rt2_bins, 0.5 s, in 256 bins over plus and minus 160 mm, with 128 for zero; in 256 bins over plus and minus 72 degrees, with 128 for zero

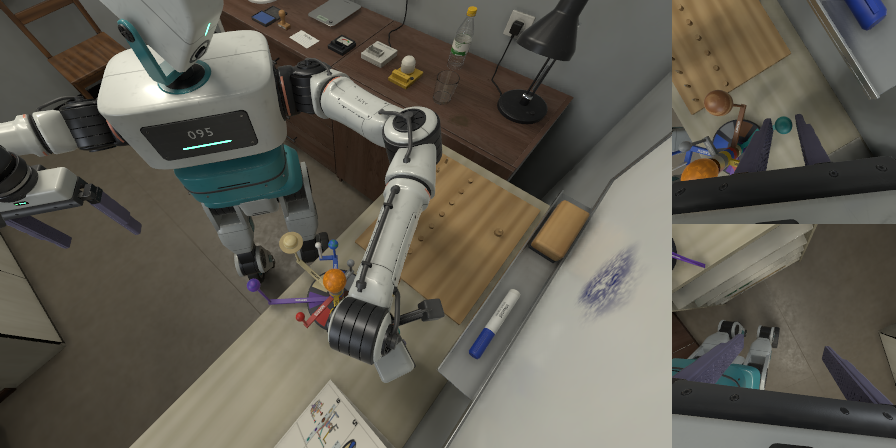R 283 -233 275, 0 0 -100, 0 -100 0, 128. L 566 295 175, -7 29 -96, 97 23 0, 37. Base. Camera 636 200 785, -47 5 -88, 19 98 -5

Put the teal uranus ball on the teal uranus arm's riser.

0 128 128 128 128 128 128 0 128 129 172 117 125 128 97 128 128 128
